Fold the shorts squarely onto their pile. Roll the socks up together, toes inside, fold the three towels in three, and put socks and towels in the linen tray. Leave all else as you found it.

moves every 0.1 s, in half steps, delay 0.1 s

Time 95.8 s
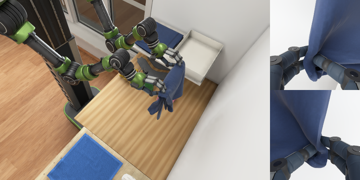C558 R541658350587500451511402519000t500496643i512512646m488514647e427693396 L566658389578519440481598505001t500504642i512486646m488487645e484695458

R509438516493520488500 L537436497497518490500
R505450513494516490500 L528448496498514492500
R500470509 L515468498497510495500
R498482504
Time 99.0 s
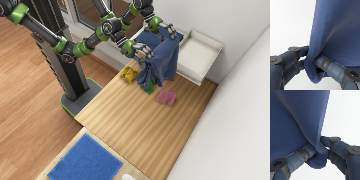C558 R521646392580491441506403522000t500496643i512513646m488514647e411689437 L551647428572513431487599505001t500504642i512486646m488487645e470690496

B453518501
B461515500
L498498497 B471510500
B483506501
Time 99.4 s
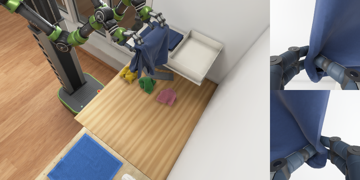C558 R513647408580492441506403522000t500496643i512513646m488514647e402689453 L543647443572512431487599505001t500504642i512486646m488487645e461690512

B494503501
B500507501
B501516502
B500528503
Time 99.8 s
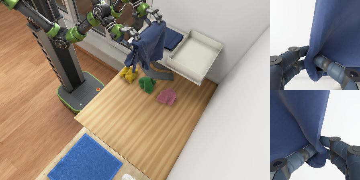C558 R512647410581492441506403522000t500496643i512513646m488514647e404689457 L542647446572513432487599505001t500504642i512486646m488487645e462690516

B500537505
B499545507
B499551508
B499555507
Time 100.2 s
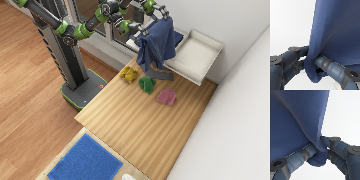C558 R525647427582492443506403522000t500496643i512512646m488514647e416689473 L555647463573513433487599505001t500504642i512486646m488487645e474690533

B499556507
B499555508
B500553508
B500550507
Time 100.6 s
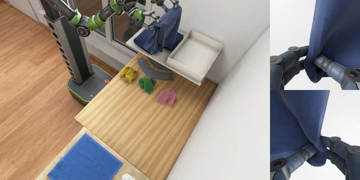C558 R544647450583492445505403522000t500496643i512513646m488514647e433689493 L572647487575513435487599504001t500504642i512486646m488487645e489690555

B499544506
B499537505
B500528504
B500518503
